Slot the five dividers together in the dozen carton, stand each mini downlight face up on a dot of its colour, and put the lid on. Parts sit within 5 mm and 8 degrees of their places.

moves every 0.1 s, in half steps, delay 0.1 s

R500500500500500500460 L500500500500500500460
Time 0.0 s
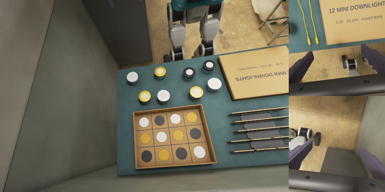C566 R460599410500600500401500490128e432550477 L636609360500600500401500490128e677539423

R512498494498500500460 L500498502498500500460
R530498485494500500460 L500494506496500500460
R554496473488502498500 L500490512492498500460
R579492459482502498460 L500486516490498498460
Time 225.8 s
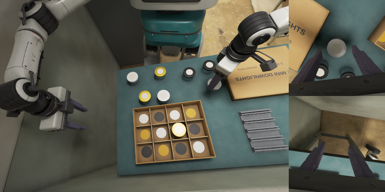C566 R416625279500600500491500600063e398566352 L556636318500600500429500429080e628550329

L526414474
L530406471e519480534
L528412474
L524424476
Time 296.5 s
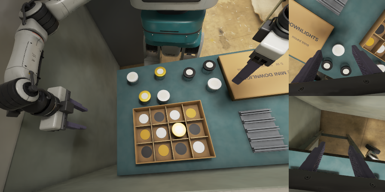C566 R416625279500600500491500600063e398566352 L565608310500600500430500429080e634546339

L472570526
L469584531
L467590531500502500500e473506464
L472586526e475506466
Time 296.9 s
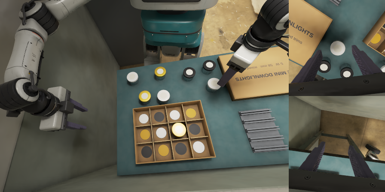C566 R416625279500600500491500600063e398566352 L559624316501600500430501429080e632548335

L480574520e477512470
L488556512
L494538506
L498520502
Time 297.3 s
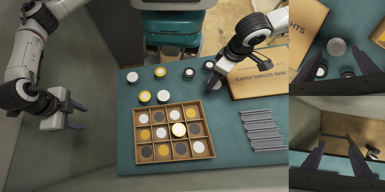C566 R416625279500600500491500600063e398566351 L555639320501600500430501429080e626550327

hold
hold
hold
L504484494
L510466488
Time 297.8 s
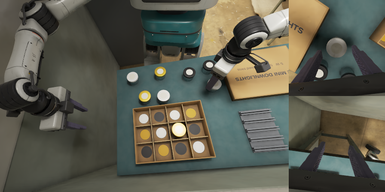C566 R416625279500600500491500600063e398566352 L555641320500600500430500429080e626551327

L518446484
L522430480
L526416474
L529406469e521482534
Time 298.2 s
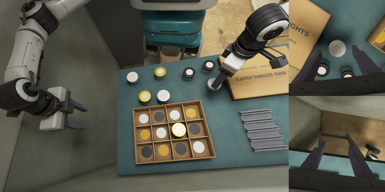C566 R416625279500600500491500600063e398566352 L558630317500600500429500429080e631549333

L528412474500500500500e512480528
L522424478
L518446482
L512464488
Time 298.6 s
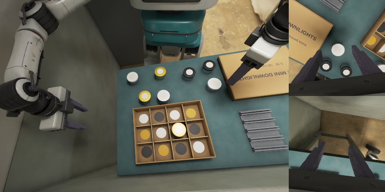C566 R416625279500600500491500600063e398566352 L564611311499600500429499429080e634546339

L506482494
hold
hold
hold
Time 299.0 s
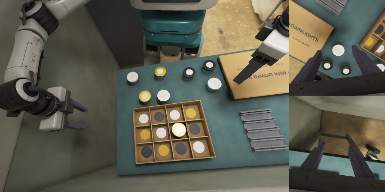C566 R416625279500600500491500600063e398566352 L565606309500600500429500429080e634545339

L494516506
L488534512
L480554520
L472570526
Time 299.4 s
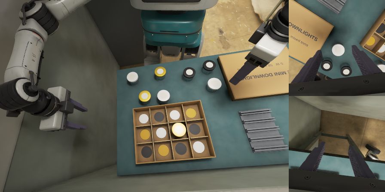C566 R416625279500600500491500600063e398566352 L564611311500600500430500429080e634546339

L469584533e482504474
L469592533e477504468
L474586526
L480574520
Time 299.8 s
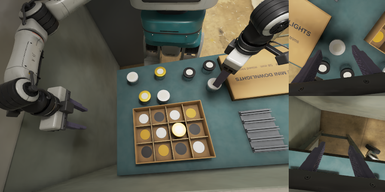C566 R416625279500600500491500600063e398566351 L557629318501600500429500429080e630547333

L488556510
L494538506
L498518502
L500506500
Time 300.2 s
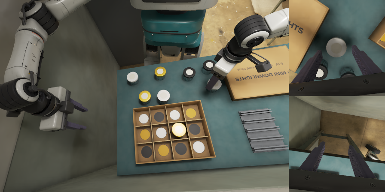C566 R416625279500600500491500600063e398566351 L555641320500600500430500429080e626551327

hold
hold
L504484496
L510466490
L518446484
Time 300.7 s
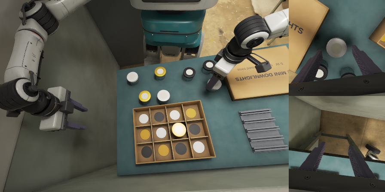C566 R416625279500600500491500600063e398566352 L555640320500600500429500429080e627551328

L522430478e523482534
L526414474e521480536
L528406472e519484532
L528412474e512486524
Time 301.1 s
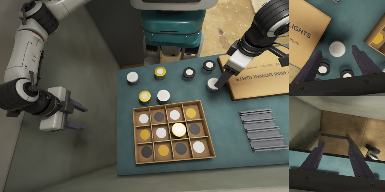C566 R416625279500600500491500600063e398566352 L560625315500600500430499429080e632548335

L524426478e506486516
L518446482
L512464488
L506482494
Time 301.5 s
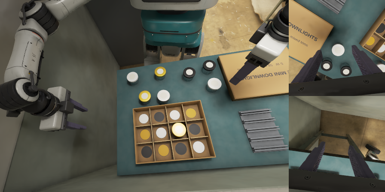C566 R416625279500600500491500600063e398566352 L565608310499600500429499429080e634546339

L502494498
hold
hold
L494516506
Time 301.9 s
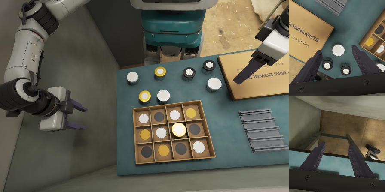C566 R416625279500600500491500600063e398566352 L565606309500600500429500429080e634545339

L488534512
L480554520
L472570526
L469584531e480506472
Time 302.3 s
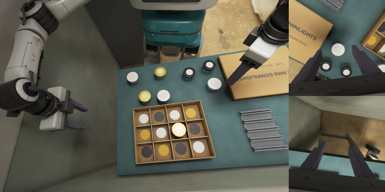C566 R416625279500600500491500600063e398566352 L562615313500600500430500429080e633546338

L467592533e475504466
L472586528e475510466
L482574520e477518470
L490556510e488516480
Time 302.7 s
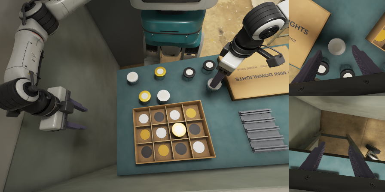C566 R416625279500600500491500600063e398566352 L556634319501600500430500429080e628548330

L494538504
L498520502
hold
hold
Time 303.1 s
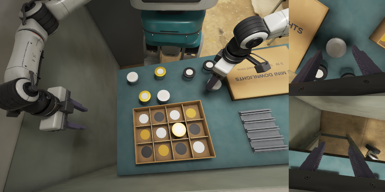C566 R416625279500600500491500600063e398566352 L555641320500600500430500429080e626550327

hold
L504484496
L510466490
L516446482
L522430478
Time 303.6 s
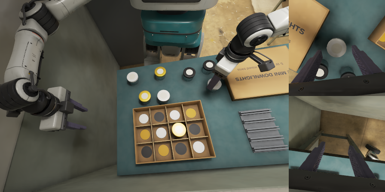C566 R416625279500600500491500600063e398566351 L556637319500600500430500429080e628550329

L526414474
L530406471e519482534
L528412474e512482526
L524426478e504484516
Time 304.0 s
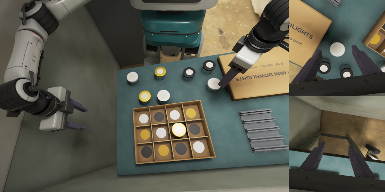C566 R416625279500600500491500600063e398566352 L561619313499600500430499429080e633547337

L518446482
L512464488
L506482494
L502494498
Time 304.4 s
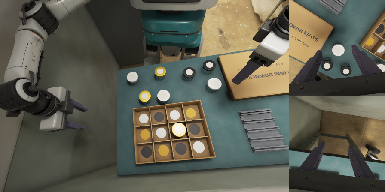C566 R416625279500600500491500600063e398566352 L565606310500600500429500429080e634545340

hold
hold
L494516506
L488534512
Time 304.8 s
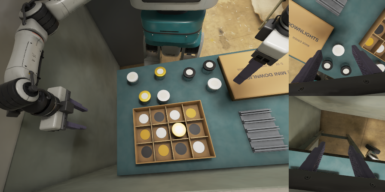C566 R416625279500600500491500600063e398566352 L565606309500600500430500429080e634545340

L480554520
L472570526
L469584531e482502474
L469592533
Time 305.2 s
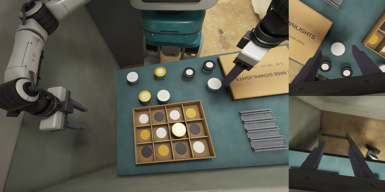C566 R416625279500600500491500600063e398566352 L560619314500600500430500429080e633547337

L474586526
L480574520
L488556512
L494538506
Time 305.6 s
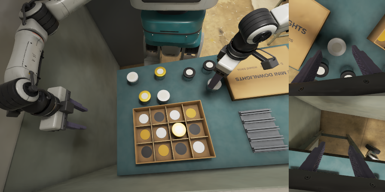C566 R416625279500600500491500600063e398566351 L555637320501600500430500429080e627549329

L498520500
hold
hold
hold
hold
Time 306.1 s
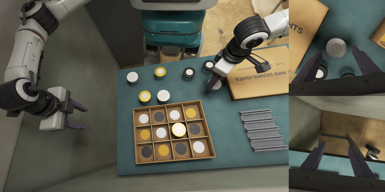C566 R416625279500600500491500600063e398566351 L555641320500600500430500429080e626551327

L506484496
L510468490
L516448484
L522430480
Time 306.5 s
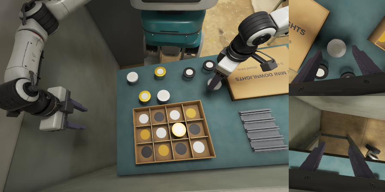C566 R416625279500600500491500600063e398566351 L556636318500600500430500429080e628550329

L528412474
L529406469
L526412474
L522426478
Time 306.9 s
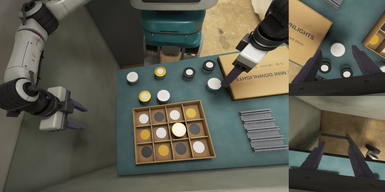C566 R416625279500600500491500600063e398566352 L562617313499600500430499429080e633548337

L518444482
L512464488
L506482494
hold
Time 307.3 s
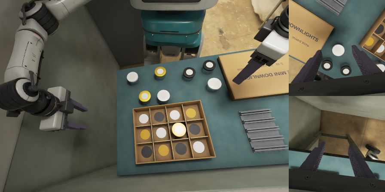C566 R416625279500600500491500600063e398566352 L565606309500600500430500429080e634547339

hold
hold
hold
L494516506e498494500
L488534512
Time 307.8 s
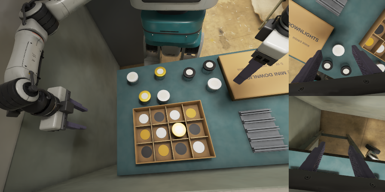C566 R416625279500600500491500600063e398566352 L565606309500600500430500429080e634546339

L480552520
L472570526
L469586531
L469592533500498500500
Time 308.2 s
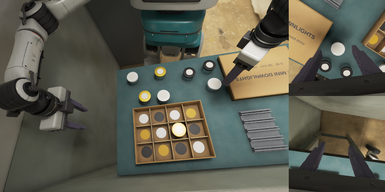C566 R416625279500600500491500600063e398566352 L560619314500600500430500429080e633547336

L474586528e475510466
L480572520500500502500e478510472
L488554510e484512480
L494540504
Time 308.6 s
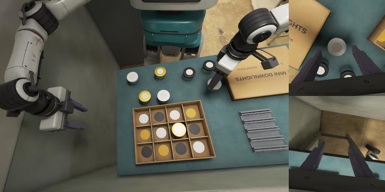C566 R416625279500600500491500600063e398566351 L555637320501600500430501429080e627549329

L498520502
hold
L500500500
hold
hold
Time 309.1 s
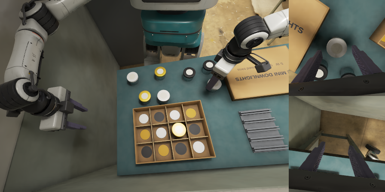C566 R416625279500600500491500600063e398566352 L555641320500600500430500429080e626551327

hold
L504484496
L510466490
L518446484
L522430478
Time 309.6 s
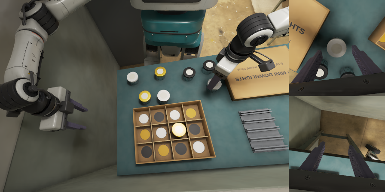C566 R416625279500600500491500600063e398566352 L556637319500600500430500429080e628551329

L526414474
L530406471e517480532
L528412474
L524426478
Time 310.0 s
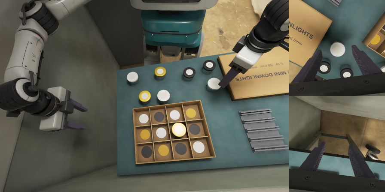C566 R416625279500600500491500600063e398566352 L561619313499600500430500429080e633548337

L518446484
L512464488
L504482494
L502494498
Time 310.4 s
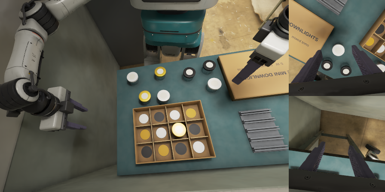C566 R416625279500600500491500600063e398566352 L565606310499600500430500429080e634546339

hold
hold
L494516506
L486534512
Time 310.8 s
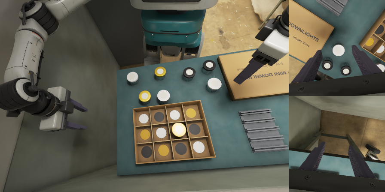C566 R416625279500600500491500600063e398566352 L566606309500600500430500429080e634546339

L478554520
L472570526e488502482
L469584531
L469592533
